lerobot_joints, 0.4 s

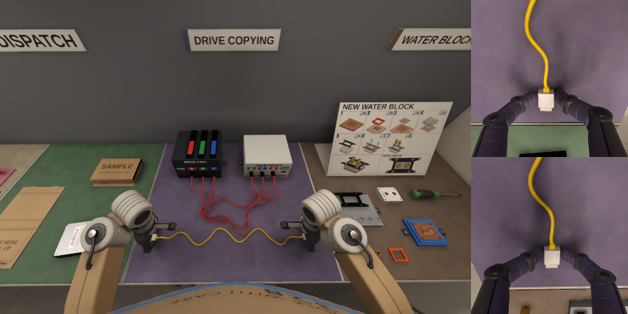R joints -3 7 -20 109 -9 -106 32, 278 -234 17, 0 -15 -99, 100 -5 1, 21, tips 0 -15 146, 0 22 147. L joints -5 -5 6 110 -44 -107 39, 275 272 17, 0 14 -99, -100 -4 -1, 19, tips 0 14 147, 0 -22 147. Torso joints 643. Base. Head 0 50. Camera 91 0 659, 64 0 -77, 0 -100 0
{"right_j1.pos": -3.2, "right_j2.pos": 7.0, "right_j3.pos": -19.9, "right_j4.pos": 109.2, "right_j5.pos": -8.8, "right_j6.pos": -106.5, "right_j7.pos": 31.8, "right_grip.pos": 16, "right_thumb_x.pos": 0.0, "right_thumb_y.pos": -15.2, "right_thumb_z.pos": 146.0, "right_index_x.pos": 0.0, "right_index_y.pos": 22.0, "right_index_z.pos": 147.3, "left_j1.pos": -5.5, "left_j2.pos": -4.6, "left_j3.pos": 5.7, "left_j4.pos": 109.9, "left_j5.pos": -43.9, "left_j6.pos": -107.2, "left_j7.pos": 38.6, "left_grip.pos": 15, "left_thumb_x.pos": 0.0, "left_thumb_y.pos": 13.8, "left_thumb_z.pos": 146.5, "left_index_x.pos": 0.0, "left_index_y.pos": -22.3, "left_index_z.pos": 147.5, "t1.pos": 643.4, "forward.pos": 0.0, "left.pos": 0.0, "turn_left.pos": 0.0, "pan.pos": 0.0, "tilt.pos": 50.0}

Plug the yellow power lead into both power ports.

{"right_j1.pos": -3.2, "right_j2.pos": 6.9, "right_j3.pos": -19.9, "right_j4.pos": 108.6, "right_j5.pos": -8.8, "right_j6.pos": -106.5, "right_j7.pos": 31.6, "right_grip.pos": 0, "right_thumb_x.pos": 0.0, "right_thumb_y.pos": 15.6, "right_thumb_z.pos": 128.1, "right_index_x.pos": 0.0, "right_index_y.pos": -25.9, "right_index_z.pos": 117.0, "left_j1.pos": -5.4, "left_j2.pos": -4.5, "left_j3.pos": 5.7, "left_j4.pos": 109.4, "left_j5.pos": -43.9, "left_j6.pos": -107.2, "left_j7.pos": 38.6, "left_grip.pos": 0, "left_thumb_x.pos": 0.0, "left_thumb_y.pos": -26.6, "left_thumb_z.pos": 115.7, "left_index_x.pos": 0.0, "left_index_y.pos": 35.6, "left_index_z.pos": 100.5, "t1.pos": 643.1, "forward.pos": 0.0, "left.pos": 0.0, "turn_left.pos": 0.0, "pan.pos": -0.1, "tilt.pos": 50.0}
